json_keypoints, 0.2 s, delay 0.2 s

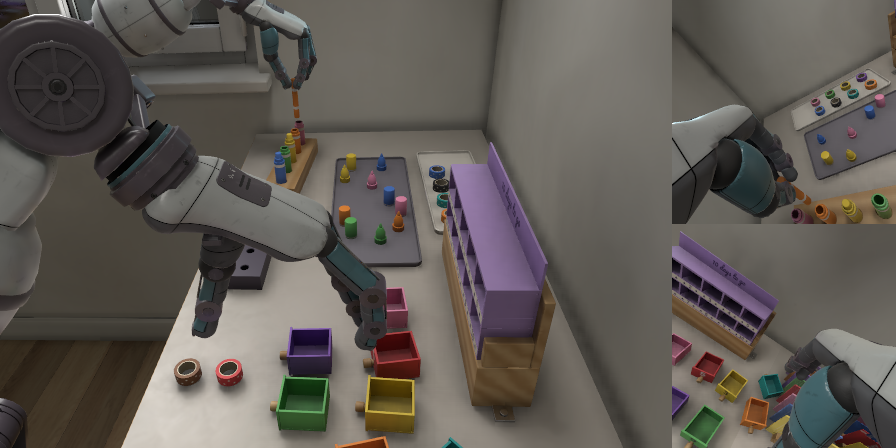R 684 -154 228, 0 0 -100, 100 0 0, 119, tips 21 -14 152, 30 130 154, 6 130 155. L 616 603 200, 5 1 -100, -99 -15 -5, 1, tips 21 -48 153, 33 -68 154, 9 -70 154. Base. Camera 752 -498 554, -4 83 -55, 100 2 -4
{"right": {"points": [683.9, -153.9, 348.0, 614.3, -153.9, 228.1, 753.3, -153.9, 228.0], "thumb": [21.3, -13.5, 151.9], "index": [30.0, 129.6, 153.6], "middle": [5.7, 130.2, 154.5]}, "left": {"points": [610.7, 602.6, 319.6, 605.9, 601.9, 199.3, 626.8, 605.0, 200.3], "thumb": [21.2, -47.6, 153.3], "index": [33.3, -68.2, 154.5], "middle": [8.7, -70.1, 154.1]}, "base": [0.0, 0.0, 0.000]}

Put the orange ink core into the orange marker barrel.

{"right": {"points": [683.8, -154.0, 348.2, 614.2, -154.0, 228.2, 753.2, -154.0, 228.2]}, "left": {"points": [604.5, 596.8, 303.6, 600.4, 596.2, 183.3, 620.2, 599.2, 184.3], "thumb": [20.6, -51.2, 152.3], "index": [33.0, -67.8, 154.1], "middle": [8.9, -67.5, 153.3]}, "base": [0.0, 0.1, 0.000]}
